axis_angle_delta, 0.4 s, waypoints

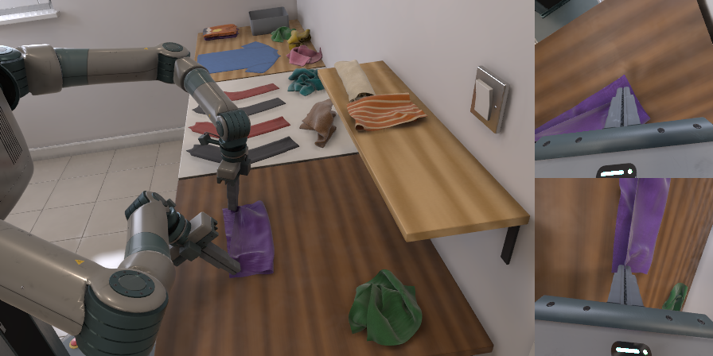R 551 -70 786, 56 8 -82, 83 0 56, 2. L 558 175 784, -16 6 -99, 34 94 0, 2. Base. Camera 643 -810 1528, 2 83 -56, 99 -10 -11

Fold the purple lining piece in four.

right position: -0.6 0.0 -0.3; rotation: 0.05 -1.00 -0.06 0.8; gripper: 0.0
left position: -0.6 0.0 -0.4; rotation: 0.08 1.00 0.00 0.1; gripper: 0.5
base: 0.0 0.0 0.0
